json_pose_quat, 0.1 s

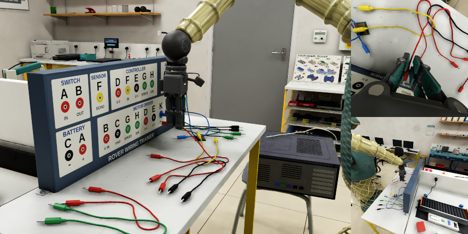R 656 4 963, -1 1 -100, -14 99 1, 12. Camera 224 888 1233, 42 -87 -25, -90 -44 1
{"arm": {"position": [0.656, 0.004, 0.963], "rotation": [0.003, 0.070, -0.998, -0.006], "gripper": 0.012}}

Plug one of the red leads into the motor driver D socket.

{"arm": {"position": [0.678, -0.034, 0.956], "rotation": [0.001, 0.022, -1.000, -0.003], "gripper": 0.000}}
